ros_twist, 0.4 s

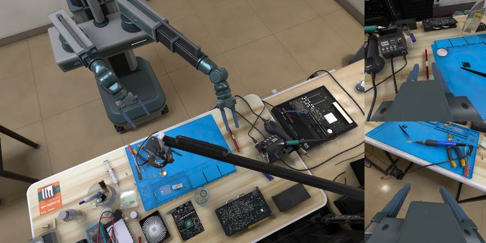R 611 2 18, 66 26 -71, 36 -93 -1, 80. L 840 372 58, 84 -7 -54, -8 -100 0, 34. Camera 1109 24 981, -38 15 -91, 40 91 -2

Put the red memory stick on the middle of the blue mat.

right_twist: {linear: {x: 0.000, y: 0.000, z: 0.000}, angular: {x: 0.00, y: 0.00, z: 0.00}}
right_gripper: {position: 0.080}
left_twist: {linear: {x: 0.015, y: -0.003, z: -0.011}, angular: {x: 0.02, y: 0.05, z: -0.02}}
left_gripper: {position: 0.034}
